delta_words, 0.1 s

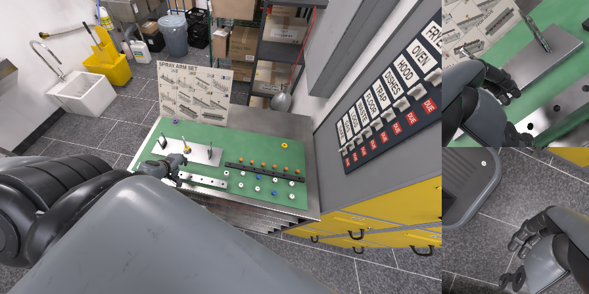R 273 917 -273, -40 62 -67, 31 78 54, 32, tips 17 23 124, 26 71 125, 6 71 124, -15 71 121. L -181 658 297, -1 100 0, -24 0 -97, 52, tips 17 -14 124, 27 -83 125, 6 -83 125, -13 -41 66. Base. Head 31 57. Camera 1619, 0 84 54, 100 0 0

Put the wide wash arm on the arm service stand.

R right 0 close 1t500500500i500500499m500499500r500500500 L right 1 down 14 near 3 tipaway 0 open 2t500502500i500500500m500501500r500500501 B500500500
